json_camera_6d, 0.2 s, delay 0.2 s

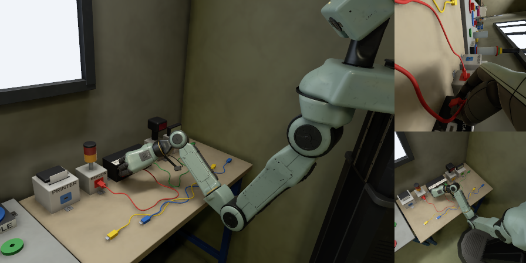R -292 161 1111, -68 38 63, -61 19 -77, 4, tips 21 39 149, 23 70 151, 8 54 76, -14 51 68. Base. Camera 666, 10 -91 -40
{"arm": {"position": [-0.292, 0.161, 1.111], "rotation": [0.411, 0.906, -0.101, -0.611, 0.192, -0.768], "gripper": 0.004, "thumb": [0.021, 0.039, 0.149], "index": [0.023, 0.070, 0.151], "middle": [0.008, 0.054, 0.076], "ring": [-0.014, 0.051, 0.068]}, "base": [0.000, 0.000, 0.000]}

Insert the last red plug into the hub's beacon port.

{"arm": {"position": [-0.290, 0.161, 1.110], "rotation": [0.408, 0.908, -0.098, -0.612, 0.192, -0.768], "gripper": 0.015, "thumb": [0.019, 0.032, 0.148], "index": [0.021, 0.080, 0.150], "middle": [0.008, 0.051, 0.087], "ring": [-0.013, 0.048, 0.079]}, "base": [0.000, 0.000, 0.000]}
